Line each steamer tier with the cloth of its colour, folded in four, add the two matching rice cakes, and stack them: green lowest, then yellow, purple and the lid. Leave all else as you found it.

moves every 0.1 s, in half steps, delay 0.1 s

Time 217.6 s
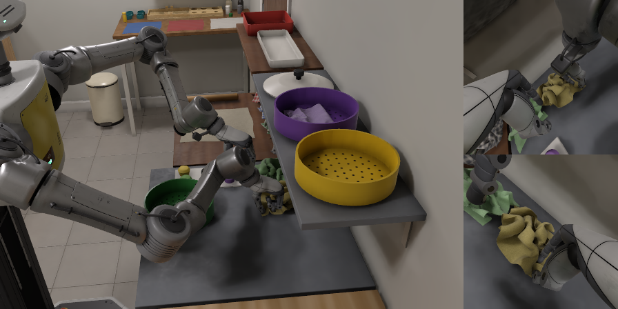C532 R526727526500600500598500521006t516535633i517567634m507547576r489544569e459674441 L506705555517599497403517516021t514475634i516423636m507453580r489457571e426627629

Rt499503500m500500497r500500497
Rt499503499i500496499m500500497r500500497
Rt499503500i500496500m500500497r500501497
Rt499503500m500500497r500501497
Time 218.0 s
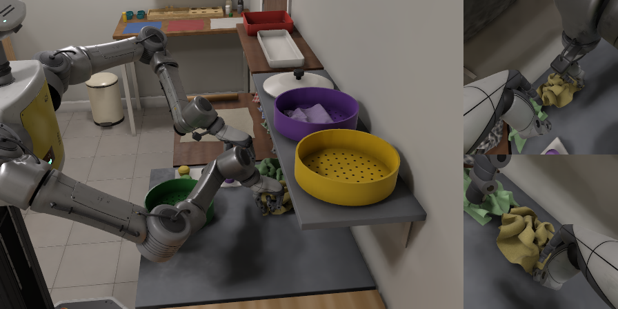C532 R526727526500600500598500521001t517538632i517563633m507547573r489544565e459674441 L506705555517599497403517516021t514475634i516423636m507453580r489457571e426627629

Rt499503500m500500497r500501497
Rt500504499i501496499m500501497
Rt500503499r500501498
Rt499503499
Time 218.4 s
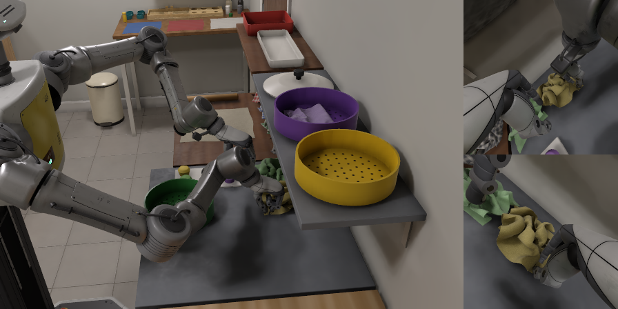C532 R526727526500600500598500521000t517541632i518560633m507547569r489545562e459674441 L506705555517599497403517516021t514475634i516423636m507453580r489457571e426627629

Rt499502500i500498500m500501499r500501499
Rt499502500r500501499
Rt499502500
Rt499503499i500497499
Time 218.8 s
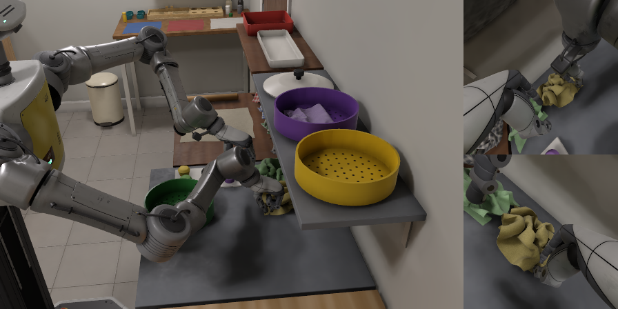C532 R526727526500600500598500521000t517542632i518559633m507548568r489546560e459674441 L506705555517599497403517516021t514475634i516423636m507453580r489457571e426627629

Rt499503499
Rt499503499
Rt499503499
Rt499503499
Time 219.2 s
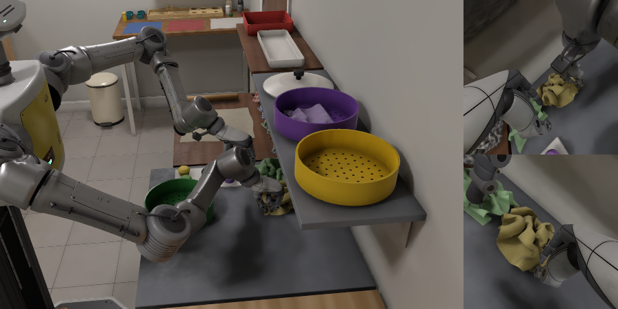C532 R526727526500600500598500521000t517542632i518559633m507548567r489546560e459674441 L506705555517599497403517516021t514475634i516423636m507453580r489457571e426627629

Rt499503499
R497500497t500505499i501495499
R497494497t500507498i501493498
R497490497t500507498
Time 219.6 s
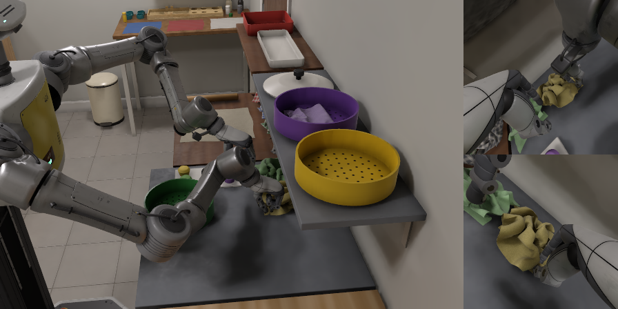C532 R526727526500600500598500521000t517543632i518559633m507548567r489546560e459674441 L506705555517599497403517516021t514475634i516423636m507453580r489457571e426627629

R499486499t500508497i501492497
R497482497t500508497
R495482491t500508497
R494482484t500508497
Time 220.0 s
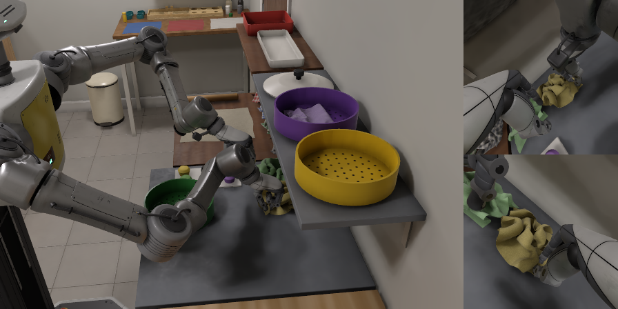C532 R525725526500600500598500521000t517543632i518559634m507548567r489546560e460673441 L506705555517599497403517516021t514475634i516423636m507453580r489457571e426627629

R491482475t500508497
R489484470t500508497
R491490478t500508497
Rt500508497
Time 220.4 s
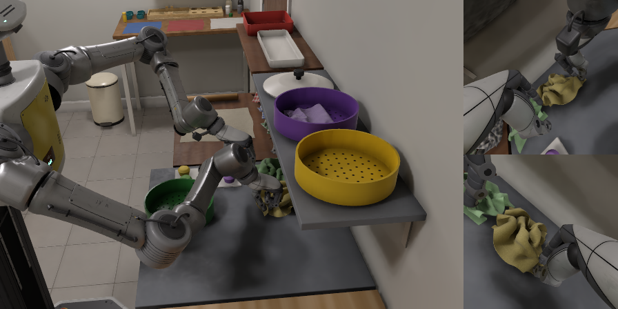C532 R524721521500600500598500521000t517543632i518559634m507548567r489546560e460673436 L506705555517599497403517516021t514475634i516423636m507453580r489457571e426627629

Rt500508497
R499498499t500508497
Rt500508497
Rt500508497
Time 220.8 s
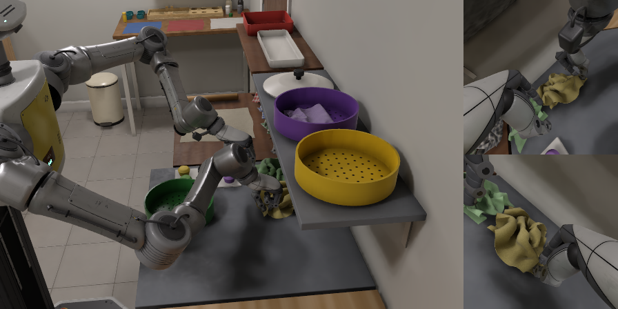C532 R524721521500600500598500521000t517543632i518559634m507548567r489546560e460673435 L506705555517599497403517516021t514475634i516423636m507453580r489457571e426627629

R497496497t500508497
R496496496t500508497
Rt500508497
Rt500508497
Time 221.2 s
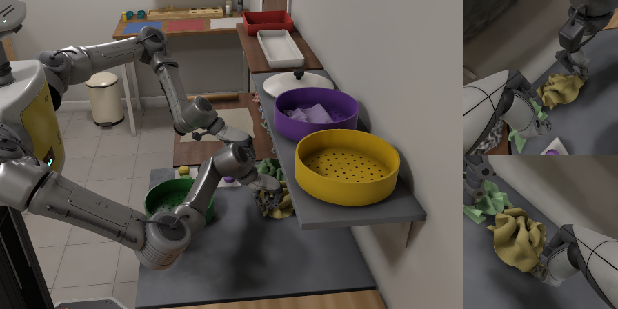C532 R524721521500600500598500521000t517543632i518559634m507548567r489546560e460673434 L506705555517599497403517516021t514475634i516423636m507453580r489457571e426627629

Rt500508497
Rt500508497
R494498484500504500500t500508497e502496490
R485496460500506500500t500508497
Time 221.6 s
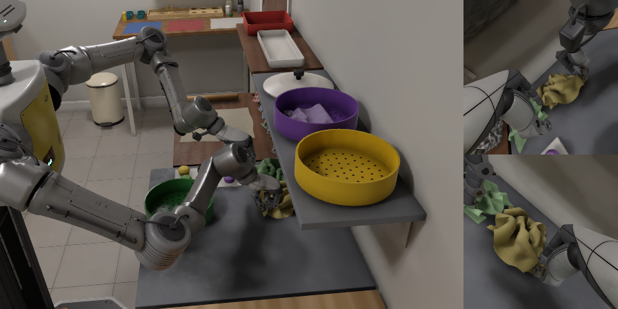C532 R524721521500600500598500521000t517543632i518559634m507548567r489546560e460673434 L506705555517599497403517516021t514475634i516423636m507453580r489457571e426627629

R480496442500508500500t500508497
R478494437500510500500t500508497
R479496438500510500500t500508497
R480496442500510500500t500508497
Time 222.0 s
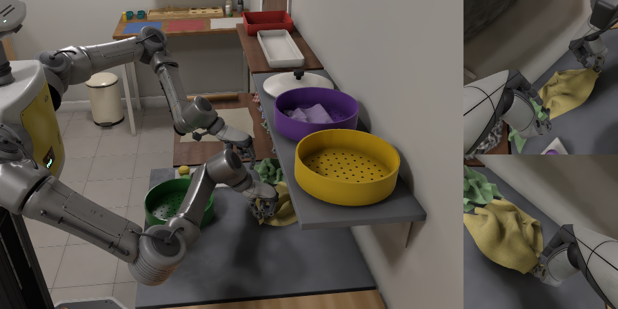C532 R520720509500600500599500514000t517543632i518559634m507548567r489546560e458675425 L506705555517599497403517516021t514475634i516423636m507453580r489457571e426627629

R482498444500510500500t500508497
R483498443499508501500t500508497e488500454
R482500444499506501500t500508497e488498454
R482498444500508500500t500508497e485500457
